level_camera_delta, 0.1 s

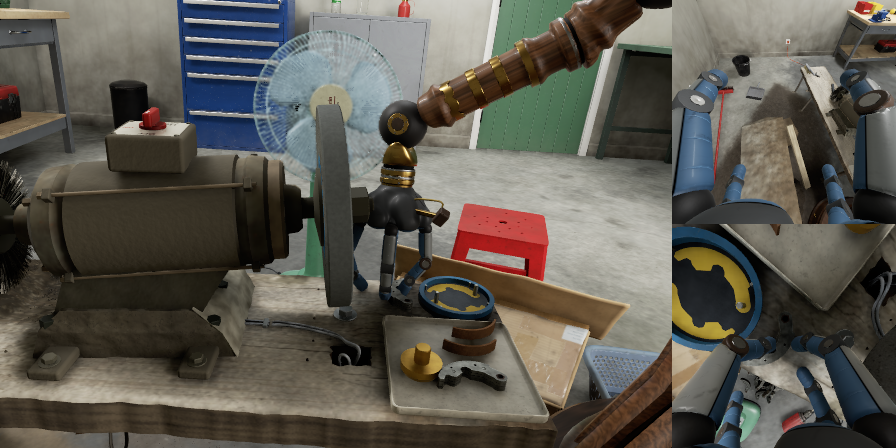R 115 439 783, -3 98 -21, -99 1 16, 50, tips 0 -28 182, 29 0 181, 0 42 179, -116 0 177. L 84 -266 -43, -84 50 21, -21 -66 72, 195, tips 0 110 179, 110 0 179, 0 -110 179, -110 0 179. Base. Camera 460, 2 38 92, 100 -6 0

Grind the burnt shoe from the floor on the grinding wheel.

R500502500501500500501t500500500i503502500m500500500r499500499 L500500500 B500500500
